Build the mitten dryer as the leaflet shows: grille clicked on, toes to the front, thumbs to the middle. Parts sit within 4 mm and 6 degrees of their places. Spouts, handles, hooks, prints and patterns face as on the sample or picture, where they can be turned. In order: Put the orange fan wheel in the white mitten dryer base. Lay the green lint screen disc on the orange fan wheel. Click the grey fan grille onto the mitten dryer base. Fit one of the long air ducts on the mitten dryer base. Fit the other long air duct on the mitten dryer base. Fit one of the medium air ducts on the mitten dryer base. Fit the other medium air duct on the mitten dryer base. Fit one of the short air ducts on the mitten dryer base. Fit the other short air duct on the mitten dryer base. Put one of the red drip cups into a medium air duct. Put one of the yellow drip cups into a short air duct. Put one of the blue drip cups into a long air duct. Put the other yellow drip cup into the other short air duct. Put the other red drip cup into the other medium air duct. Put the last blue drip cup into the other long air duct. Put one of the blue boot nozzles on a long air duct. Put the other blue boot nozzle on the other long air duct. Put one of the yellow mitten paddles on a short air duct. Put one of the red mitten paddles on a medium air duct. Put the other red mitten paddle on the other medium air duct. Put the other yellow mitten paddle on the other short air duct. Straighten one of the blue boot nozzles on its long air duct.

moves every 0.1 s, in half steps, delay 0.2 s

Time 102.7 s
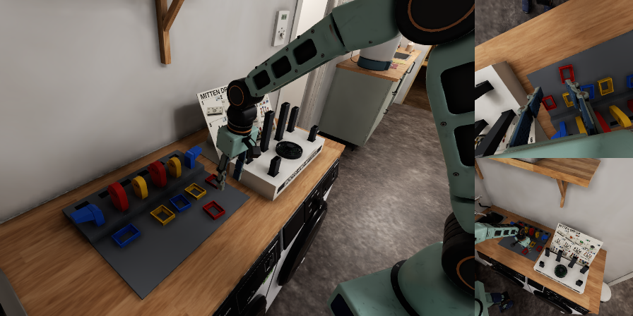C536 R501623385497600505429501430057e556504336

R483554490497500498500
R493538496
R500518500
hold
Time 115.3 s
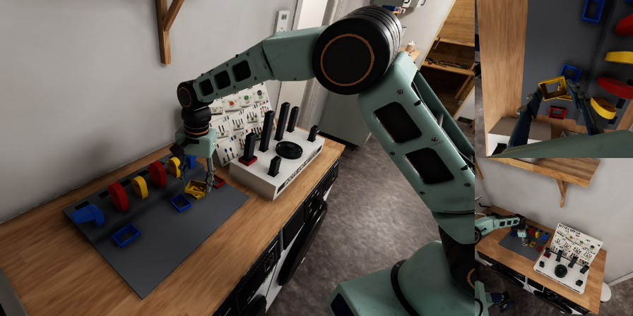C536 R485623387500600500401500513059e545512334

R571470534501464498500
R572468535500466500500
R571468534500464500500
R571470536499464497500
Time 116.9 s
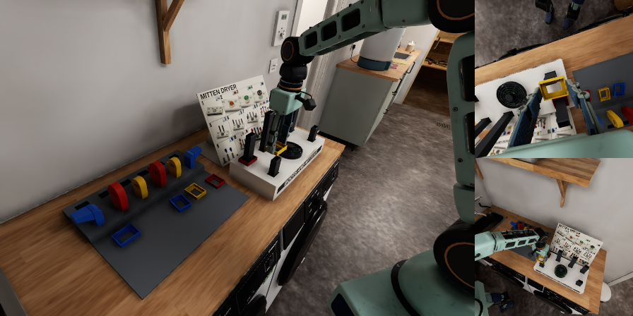C536 R544603414500600500438500422059e578497343

hold
hold
hold
R499508497
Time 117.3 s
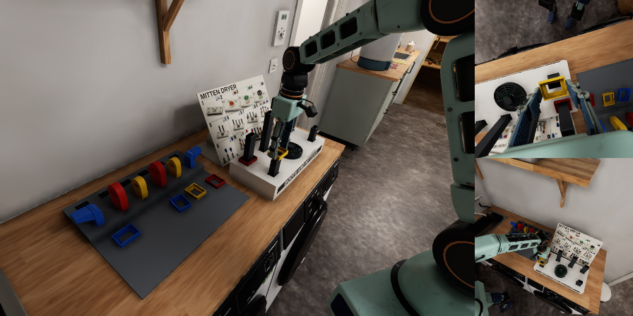C536 R544607414500600500438500421059e578498344

R499518497
R498522499
R499522502502500501500
R500524500
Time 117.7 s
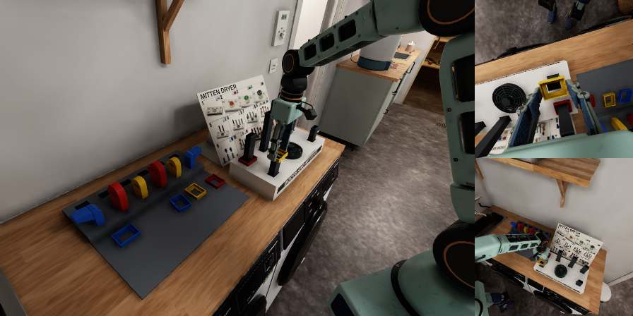C536 R544610414500600500438500421059e577498345

R500528500
R500540500
R500552500e484516516
R500550500e484516516
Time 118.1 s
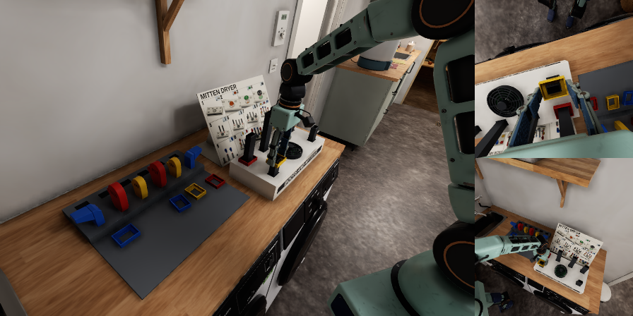C536 R544619414500600500438500421059e576500347

R500538500e489514515
R503528499e493510512
R502522501
R500512500
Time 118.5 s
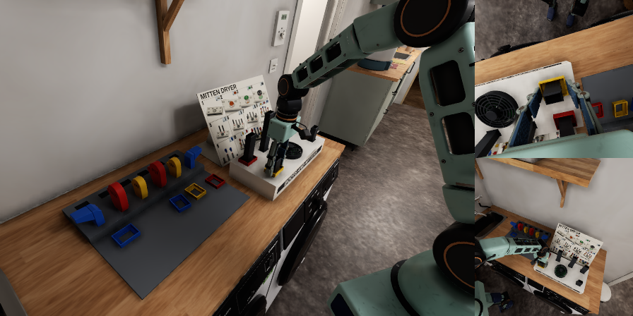C536 R544626414500600500438500421059e573503350

hold
hold
R500500500500500500515
hold
R499500502
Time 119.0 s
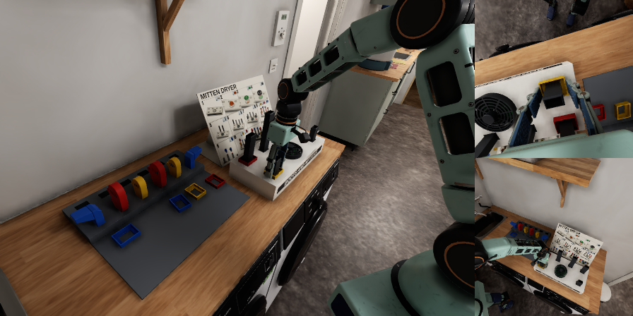C536 R544627414500600500438500421059e573503351

hold
hold
hold
hold
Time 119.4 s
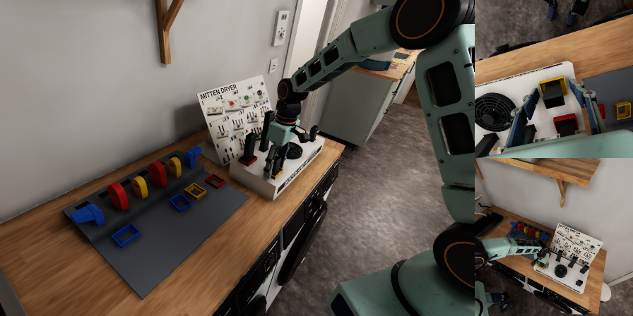C536 R544627414500600500438500421074e573504351

hold
R500484500
R500468500
R501448498
R501434498
R496426495
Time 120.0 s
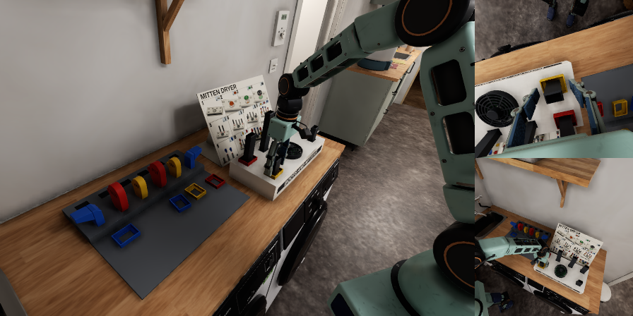C536 R544621414500600501438500421074e574501348

R486430492502500501500
R457454475504500505500
R429480455505500507500
R413504443505500507500
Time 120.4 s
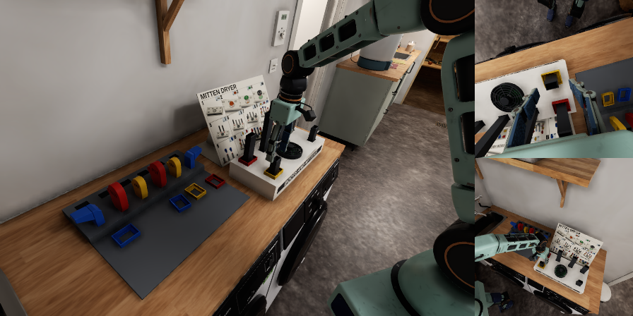C536 R540607412498600502438500422074e577496341

R412518445507500508500
R412524445506498510500
R410522444506498510500
R412520445508500509500
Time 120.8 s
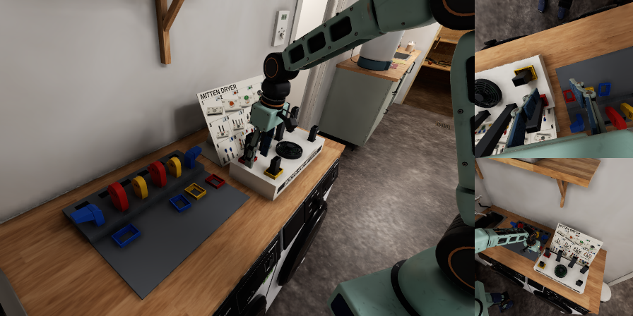C536 R518610398491599508438500421074e573495335

R412522445507500511500
R410522444507500511500
R413522446506500510500
R412520445506500510500
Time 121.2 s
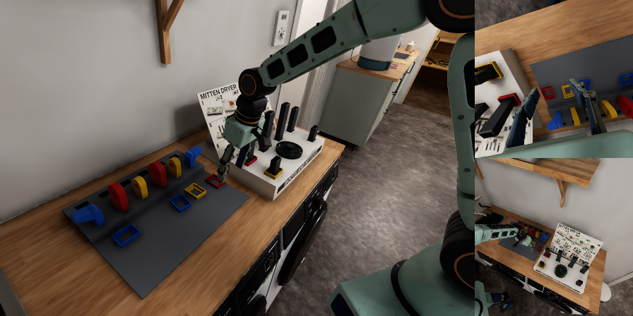C536 R501615388485598513438501421074e566496331

R412520445507500511500
R412522445507498511500
R412522445507498508500
R412520445505500507500
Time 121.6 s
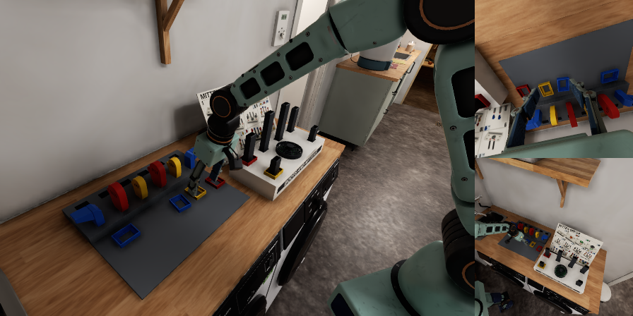C536 R482619376478596518439501421074e557499327

R413522443505500507500
R412522445503500506500
R412522445503500506500
R412522445505498507500
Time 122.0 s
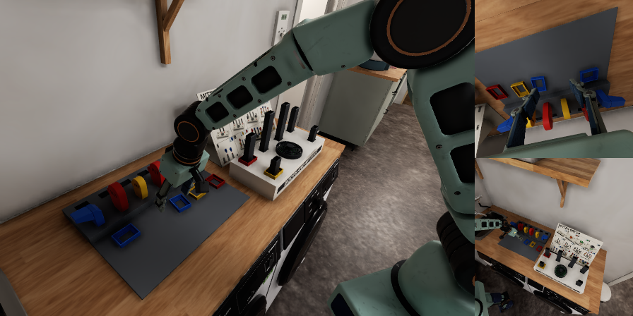C536 R463624365474594521438501421074e545506320

R415524447507498511500
R425532455511500513500
R440540468511500513500
R460540482506500510500
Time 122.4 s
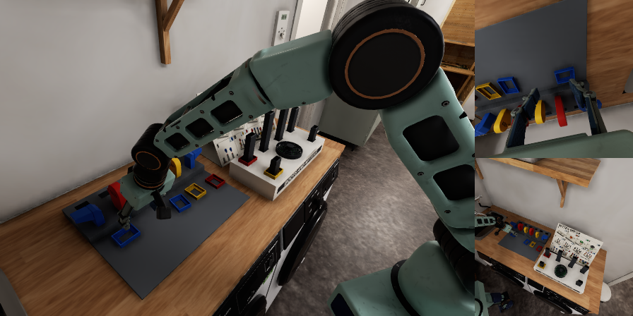C536 R444630354468591526439501421074e534515311

R481534496
R495518501501500503500
R500506500
hold
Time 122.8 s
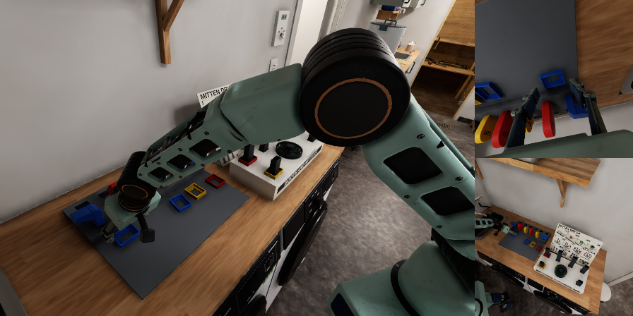C536 R438637352464589529439501421074e529520308

hold
R499512502
R496524502
R496532502
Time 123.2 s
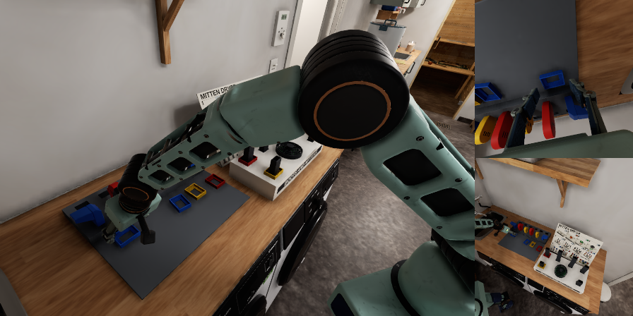C536 R439637352464588529439501421074e528521307

R498530503500498500481
R498520503
R499512502
R498506499
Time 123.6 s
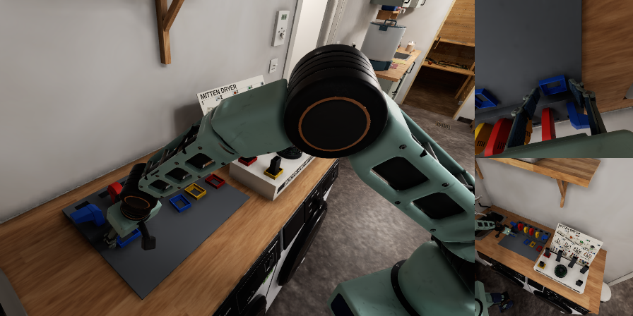C536 R438643352463589529439501421063e526524308

hold
hold
R500490500
R504472505
R516448516498500496500
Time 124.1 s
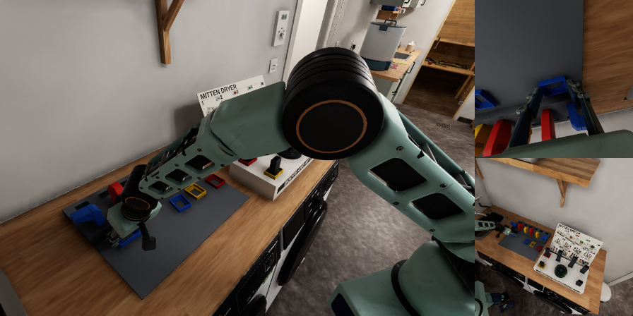C536 R438643352463589529439501421059e526524308

R531436530493500492500
R549438547489500487500
R564448562488500484500
R571454569491500488500e545466551
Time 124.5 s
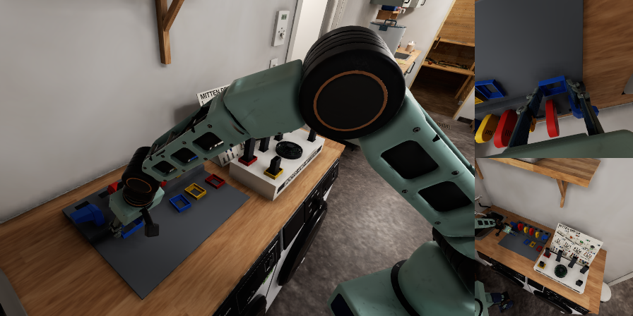C536 R442632357467591526439501421059e533516315

R573458569493502492500
R571456569
R571456569
R570456570502500501500
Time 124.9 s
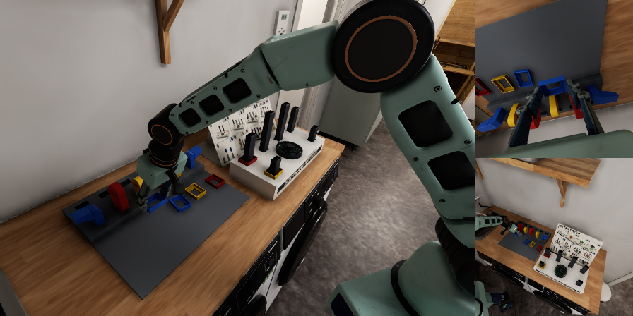C536 R458622371474594521439500421059e544508325

R570456570504500505500
R569458569504500505500
R570456570502500504500
R569456569504500505500
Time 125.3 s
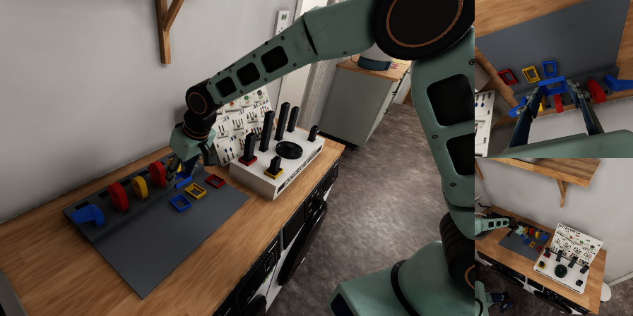C536 R476612388471593523439500421059e557500330

R570456570506502506500
R571456569505502507500
R572456571507500508500
R570456570506500506500
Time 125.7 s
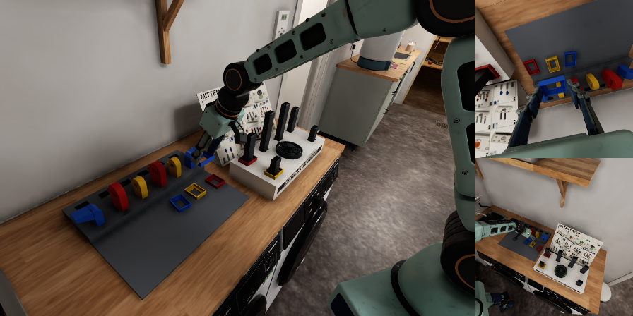C536 R489603401468591525438500421059e570495333

R570454570504502505500
R570456570
R569458569
R570456570
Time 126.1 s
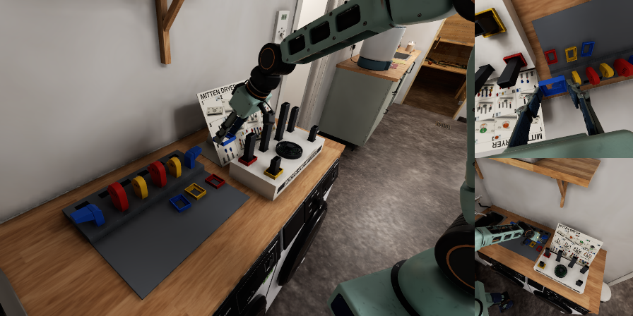C536 R507592418464589529438500422059e580493335

R570456570
R570458568
R570458570
R570456570
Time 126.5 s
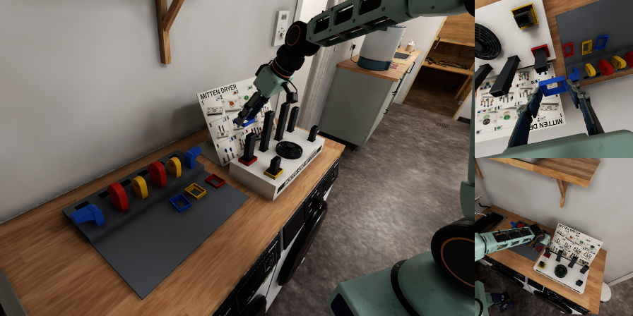C536 R520584431464589528438500421059e586493339

R569462569
R560486560
R550512549
R528530528
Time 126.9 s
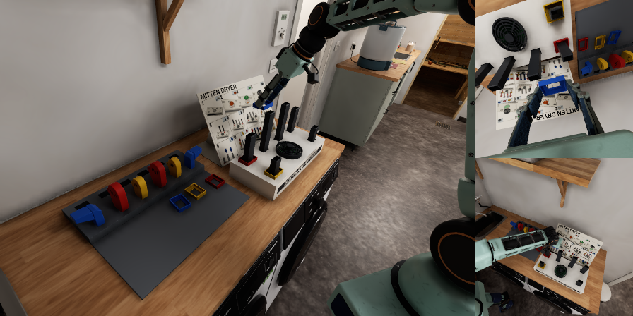C536 R535575445464589528438500421059e590496346

R510532510
R502520501
R500506500
hold
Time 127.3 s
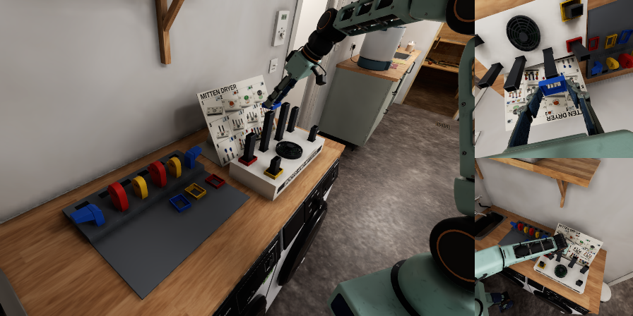C536 R541581450464589529438500422059e592498349

hold
R499506497502500504500
R499514497505500507500
R501518498505500507500
R503520499504500505500
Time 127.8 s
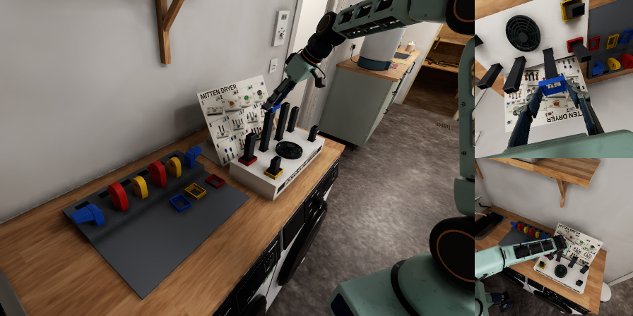C536 R541582450462588530438500422059e593497348

R501524498
R500530500
R500544500
R500558500
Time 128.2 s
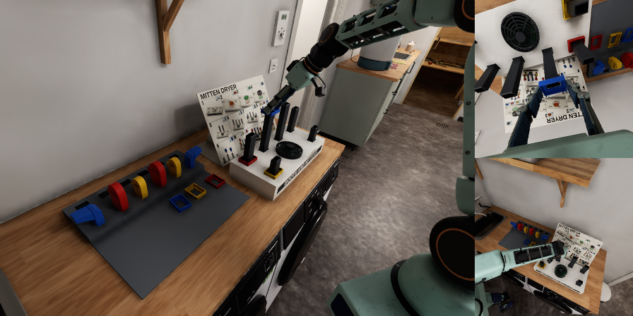C536 R541587450459586532438500422059e594498349

R500568500
R500572500
R500574500e496520528
R500572500
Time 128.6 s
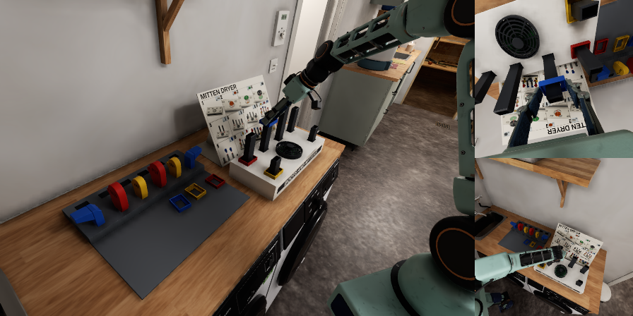C536 R541600450460586532438500422059e594501354

R501572498
R500568500
R502560501
R500546500
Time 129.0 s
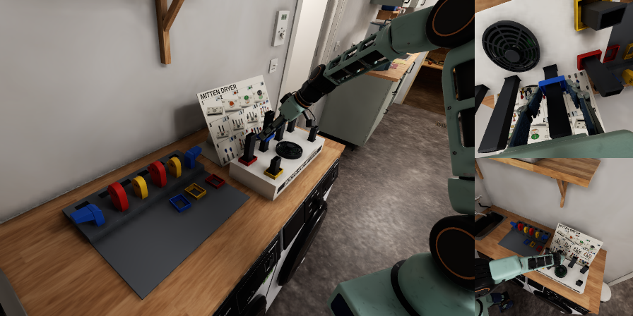C536 R541616450460586532438500421059e594506361

R500534500
R500524500
R500512500
hold
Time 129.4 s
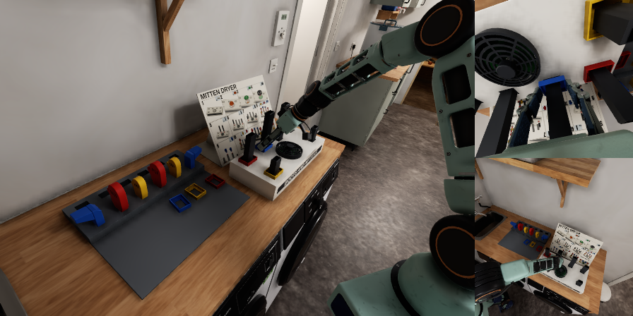C536 R541626450460586532438500421059e595510365

hold
R500500500500500500515
hold
hold
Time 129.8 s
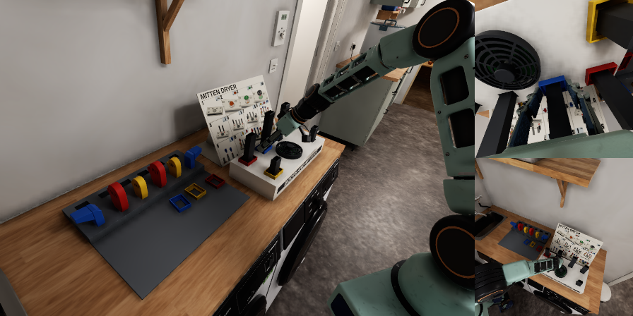C536 R541627450460586532438500421059e595510365

hold
hold
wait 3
R505488496
R512472491
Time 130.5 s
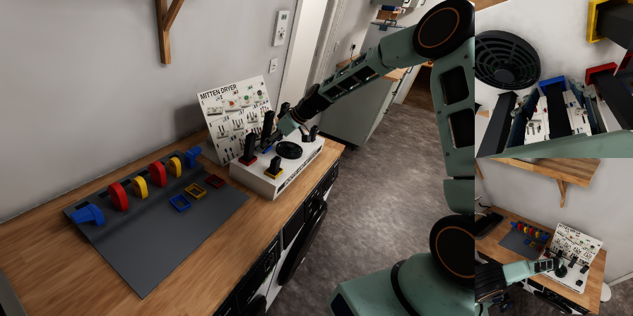C536 R541627450460586532438500421074e595510365

R522454482
R526444478500500500483
R532432472
R534428464498500499500
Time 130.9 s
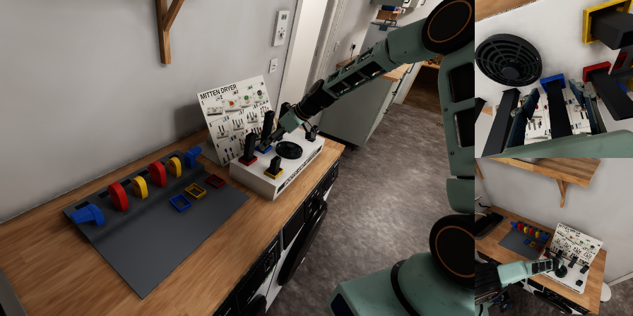C536 R545618447459586532438500422072e598504359

R526434446497500498500
R513448429496500495500
R484482419495498493500
R456518420493498492500
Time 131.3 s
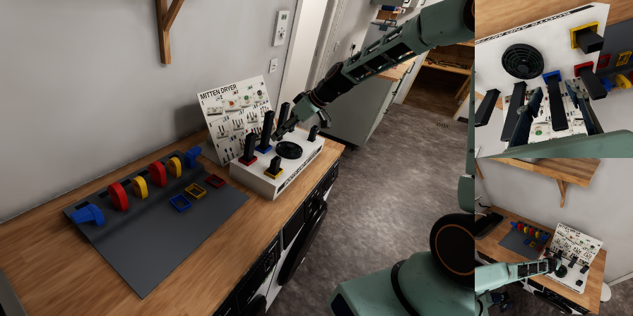C536 R550605437460586532438500422057e599494344

R436538427492498491500
R427538435492498491500
R421536441493498492500
R418536446493500492500
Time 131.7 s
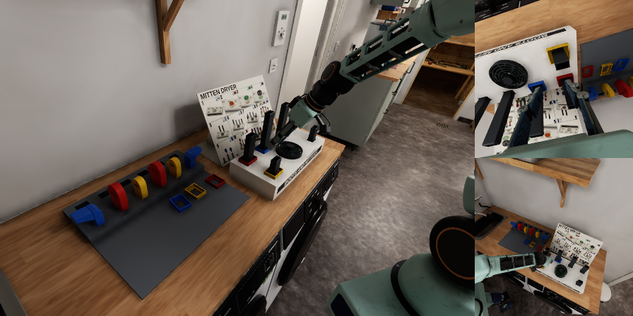C536 R540608421465590527439500421057e592492338

R411536449493500492500
R411534454493498492500
R411534458495498493500
R408532463494500494500
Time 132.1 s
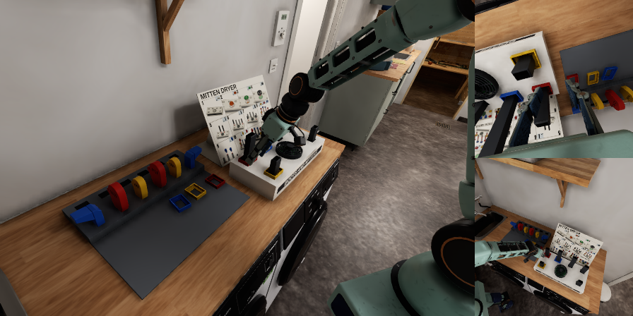C536 R522616410471593522439500421057e579495339

R405532469494500494500
R404530475495500493500
R404530479495498493500
R403530484496498495500
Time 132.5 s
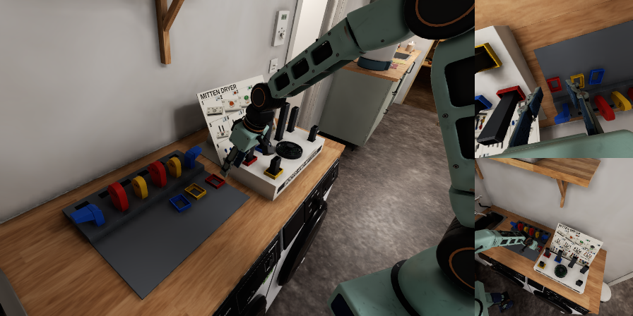C536 R499624402478596518439500421057e563502340

R417538492498500496500e433552505
R436544495498500499500e441550506
R460544498498500499500e463538509
R484534500
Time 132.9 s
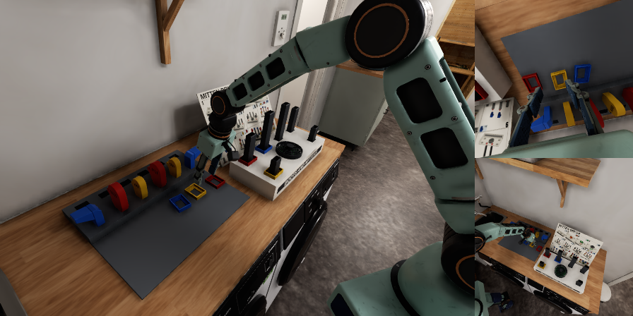C536 R482631400481597515440501420057e548513342

R497518501
hold
R500500500
hold
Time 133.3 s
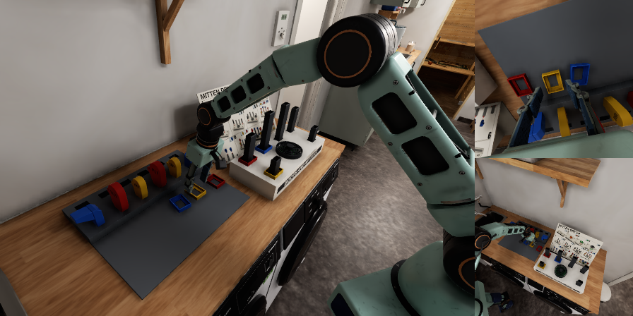C536 R479637400482597514440500420057e545517344

R500502500
R500512500
R499524502
R499530502
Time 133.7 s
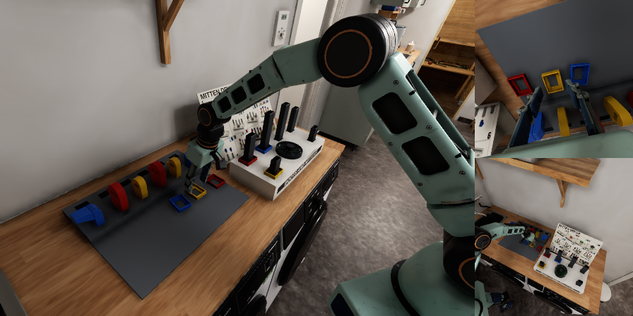C536 R479638400481597514440500420057e545517344

R497530501502500501485
R497522501
R500514500500500500500
hold
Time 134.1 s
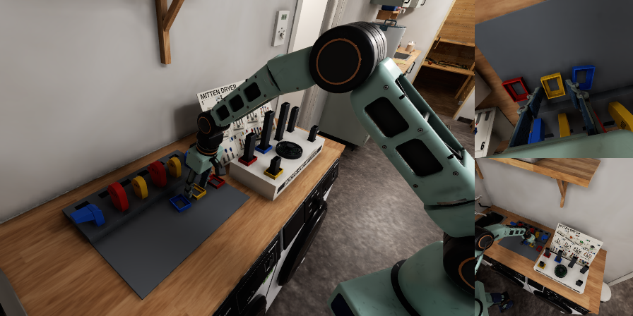C536 R478644400481597515440501420051e543520345

hold
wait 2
R500486500
R502466501
R503438502
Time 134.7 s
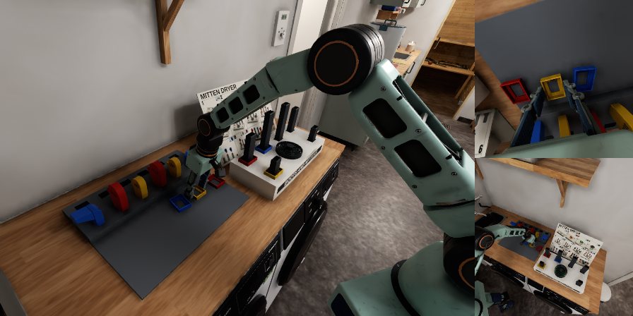C536 R478644400481597515440501420045e543520345

R508420502500502500500
R513404505500506500500
R524398507500508500500
R537398512500512500500
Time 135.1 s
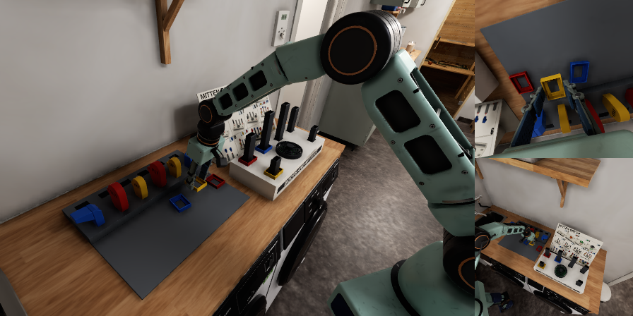C536 R479630401481597515439501421045e549512341

R551404520500516500500
R564416525500522500500
R576430528500526500500
R586444531500530500500
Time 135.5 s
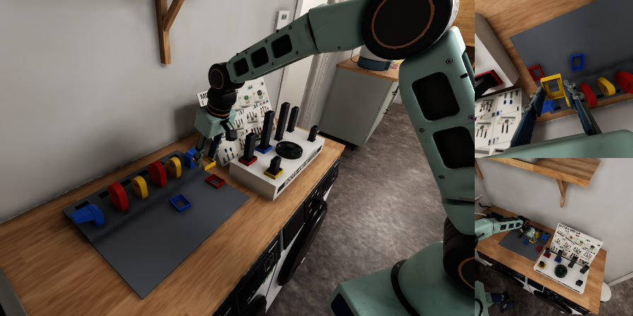C536 R488608404482597518431500428045e559501335

R593456535500532500500
R598468538500534500500
R601474541501534498500
R600480543501534498500
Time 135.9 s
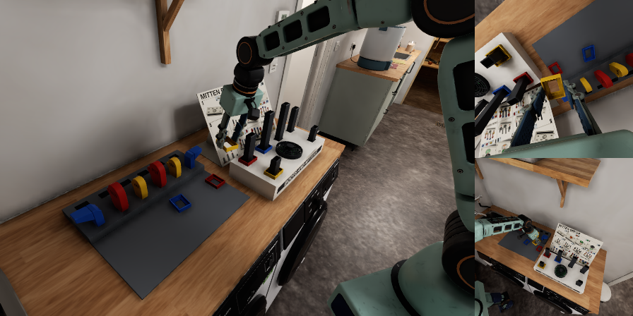C536 R510596411486597522414500448045e569495331

R598484547498534499500
R596486553498534499500
R597488556497536498500
R594494556497536498500
